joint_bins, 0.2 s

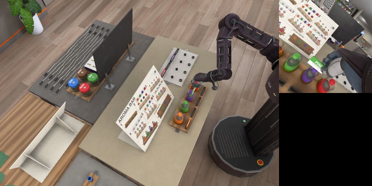R joints 119 29 -130 124 58 -80 134, 494 -122 160, 16 -1 -99, 83 -55 14, 0, tips 13 34 103, 19 47 104, 5 47 104, -9 35 47, -18 35 43. Torso joints 669. Base. Camera 797 572 1201, 3 -55 -83, -99 7 -8

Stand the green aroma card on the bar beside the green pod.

137 92 125 117 148 137 148 0 128 128 128 128 128 128 128 128 128 128 128 128 128 128 128 127 128 128 128
